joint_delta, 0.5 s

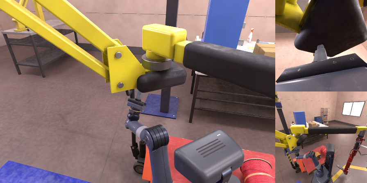R joints 50 27 85 -155 95 -52, 306 -439 1344, -15 -46 87, -95 32 0, 0. Torso joints 410. Camera 61 488 1892, 24 -83 -51, -96 -27 -1

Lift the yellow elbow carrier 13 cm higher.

R517489489497471506500
